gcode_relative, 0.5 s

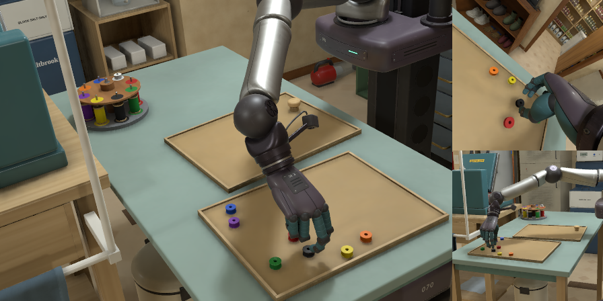R 586 483 827, 0 0 -100, -9 100 0, 29, tips 15 25 124, 24 69 125, 7 69 125, -10 41 66, -22 39 59. Base. Camera 1058 1156 1501, -38 -77 -51, -87 49 -10

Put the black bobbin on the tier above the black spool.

G91 G1 X-0.8 Y-1.4 Z0.7 A0.0 B0.0 C0.0 S29.5
